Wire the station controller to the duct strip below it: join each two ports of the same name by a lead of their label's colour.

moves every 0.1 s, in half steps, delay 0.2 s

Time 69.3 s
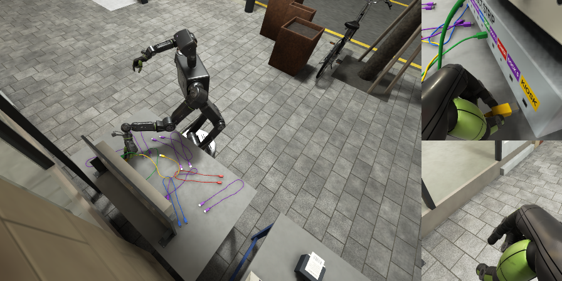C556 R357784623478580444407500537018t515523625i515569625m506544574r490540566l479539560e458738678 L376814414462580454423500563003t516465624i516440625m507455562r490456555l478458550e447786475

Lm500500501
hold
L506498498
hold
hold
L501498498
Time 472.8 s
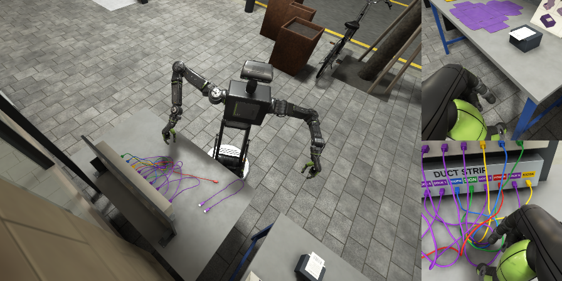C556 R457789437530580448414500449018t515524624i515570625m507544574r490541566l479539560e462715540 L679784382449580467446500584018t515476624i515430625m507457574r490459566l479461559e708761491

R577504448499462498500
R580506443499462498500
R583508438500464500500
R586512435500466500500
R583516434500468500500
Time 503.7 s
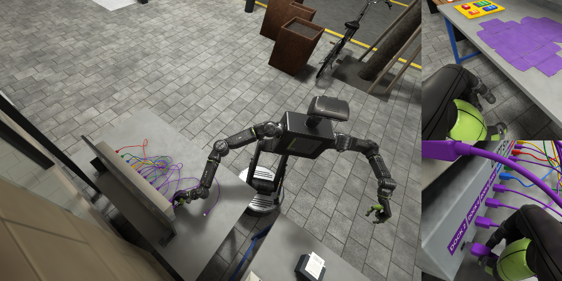C556 R469814337461580454422499563003t517535624i515560625m507545563r490543555l478542551e538759410 L760784315449580468447500585018t515476624i515430625m507457574r490459566l479461559e790761425

R500498500503494503500
R499498496505490505500
R496498495505492503500
R494496493
hold
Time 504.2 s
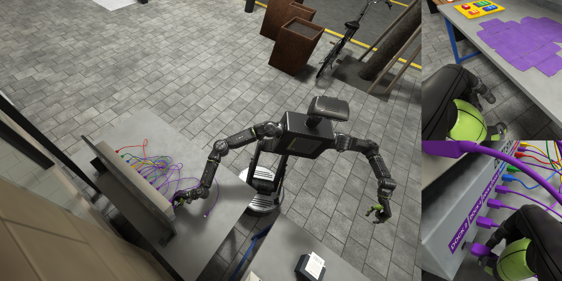C556 R469814336462580454420496560003t517535624i515560625m507545563r490543555l478542551e538759410 L760784315449580468447500585018t515476624i515430625m507457574r490459566l479461559e790761425

hold
hold
hold
hold
hold
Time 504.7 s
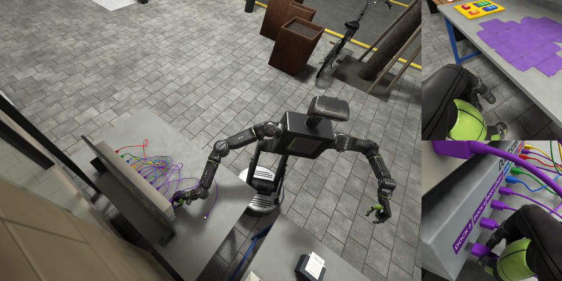C556 R468814336462580454419496559003t517535624i515560625m507545563r490543555l478542551e539759410 L760784315449580468447500585018t515476624i515430625m507457574r490459566l479461559e790761425

R502496499
hold
Rt500513496i503486495
R500498500
hold
hold
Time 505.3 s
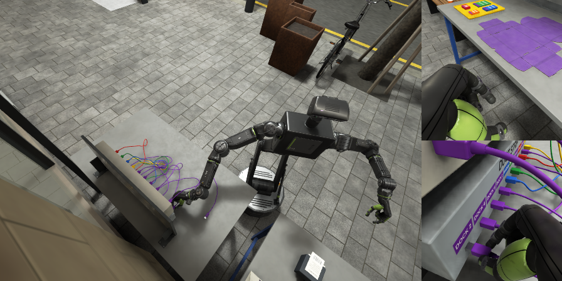C556 R468814336462580454419496559003t517535624i516560625m507545563r490543555l478542551e539759410 L760784315449580468447500585018t515476624i515430625m507457574r490459566l479461559e790761425

R499498496t500518494i502482493
R496498495t501521492i503479491
R495498491498500499500t502524490i504476489
R495500491t503526489i505473488
R497500490t503529487i505471486
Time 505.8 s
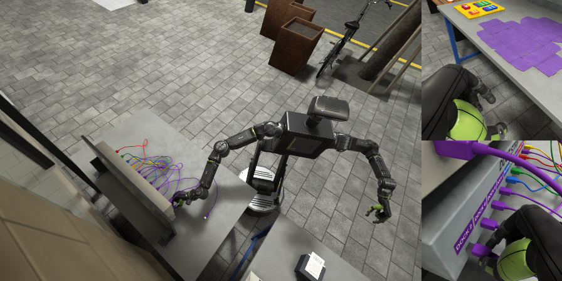C556 R468814335462580454420496559003t516535624i516560625m507545563r490543555l478542551e539759408 L760784315449580468447500585018t515476624i515430625m507457574r490459566l479461559e790761425

hold
hold
R500498500t502522491i504478490
R501496502t500508498i501492498
R501498502t500499500i500501500
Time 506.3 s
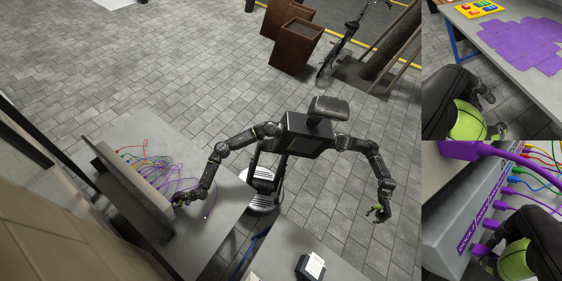C556 R467814335462580454420497560002t516535624i516560625m507545563r490543555l478542551e539760408 L760784315449580468447500585018t515476624i515430625m507457574r490459566l479461559e790761425

R503498503498500501500t500497500i500503500
R507500509489502505500t500497500i500503500
R508502512480506510500
R511504516475506513500t500498500
R510504514477506515500t500498500i500499500m500500502r500499502l500499501
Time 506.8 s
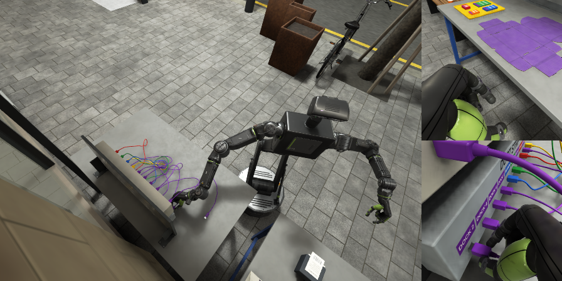C556 R468814335460577450420498560007t516532624i515564625m507545563r490543555l478542551e538760412 L760784315449580468447500585018t515476624i515430625m507457574r490459566l479461559e790761425

R507502511486504508500i500499500m500499507r500498506l501498505
Ri499500500m500499505r500499505l500499504
R501496502498500501500t499499500m500497505r500499503l501498504
R500498500t499505500i500495500m499500507r500499506l501499505
Rl501499505
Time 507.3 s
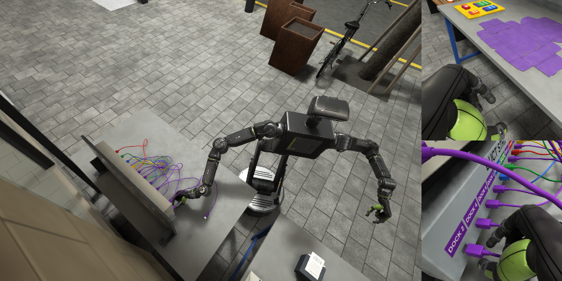C556 R469815337453566442423500563008t516530624i515564626m507544568r490541560l478540555e538761416 L760784315449580468447500585018t515476624i515430625m507457574r490459566l479461559e790761425

Ri501494500
Rt500505500i501495500
Rt501511497i502488496m500500499r500500499l500500499
Rt503524490i505475489m500500497r500500497l500500498
Rt503528487i505472486l501500497
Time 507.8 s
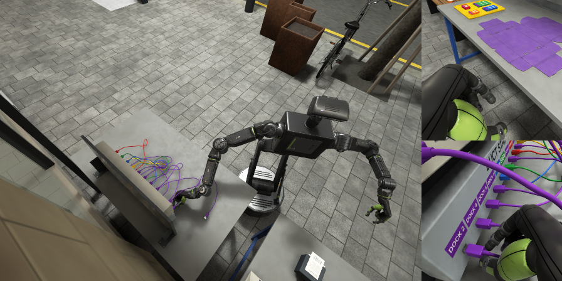C556 R469815337452566441423500563000t515536624i516558626m506544575r490540566l479539560e538761416 L760784315449580468447500585018t515476624i515430625m507457574r490459566l479461559e790761425

R500498500t502518493i504481492m500500497r500500497l501501497
Rt501510497i502490497m500500497r500500497
R496498495t500505498i501494498m500500497r500500497l501500498
R495496489i501494498m500500497r500500497l500500498
R494496485t501505499m500500497l500500498
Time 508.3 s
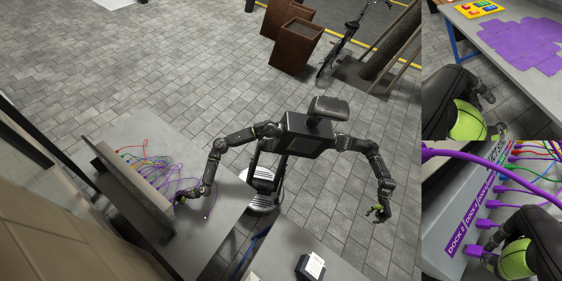C556 R469815337452566442423500563000t515538624i516555625m506544570r490540561l479540556e538761416 L760784315449580468447500585018t515476624i515430625m507457574r490459566l479461559e790761425

R494498479m500500497r500501498
R493498475t502509498i502491497m500500497l500501499
R493498473t502509497i502490497m500500497r500501498l500501498
hold
R497498480498498501500t502507498i502491497m500501498r500501498l500501498
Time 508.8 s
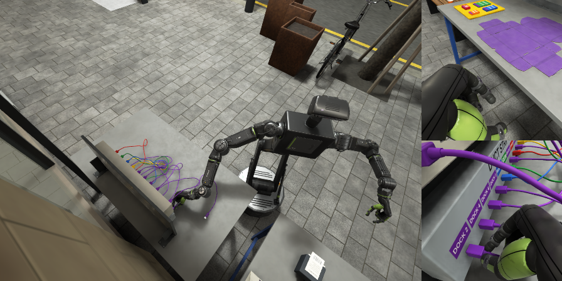C556 R468814335452566443423500564000t514539624i516556625m506544565r490541558l479540553e539762412 L760784315449580468447500585018t515476624i515430625m507457574r490459566l479461559e790761425

Rt501505499i501492498l500501499
Rt501504499i501494498m500500501r499501500l500500501
Rt502503499i501495498r499500501
R498498492t501498500i500499499m500498503r500499502
R501496502t501490501i499507500m500499504r500499506l501498503
R499496502t501485501i499512500m500499508r500499505l500499504
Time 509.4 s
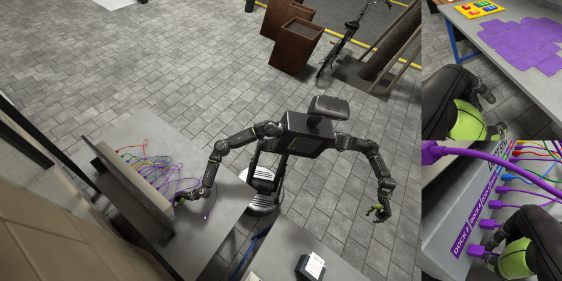C556 R468814335452566443423500564000t514539624i516557626m506545565r490542557l478541552e539762413 L760784315449580468447500585018t515476624i515430625m507457574r490459566l479461559e790761425

R504494501i499513500
R524484506t500492500i499511500m500500505r500500502l500500502
R553472510i500504500r500500502l501500502
R581468509504500499500i500500499r500500502e486474531
R601472503507498496500i500498500r500500502l500500502
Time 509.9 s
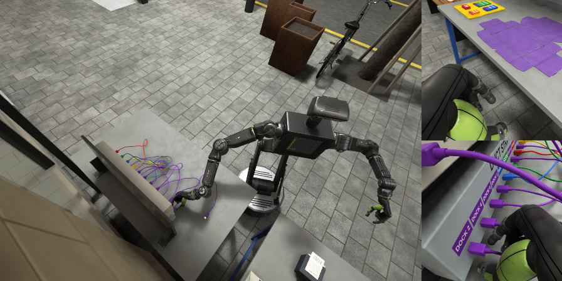C556 R472812335452566442423500563018t515525625i515571626m506543574r490540563l478540557e537760417 L760784315449580468447500584018t515476624i515430625m507457574r490459566l479461559e790761425

R609478497509496493500r500500502l500500502
R612486492510496491500
R612496486512496491500
R612504484512496491500
R607516481512496491500e517524464
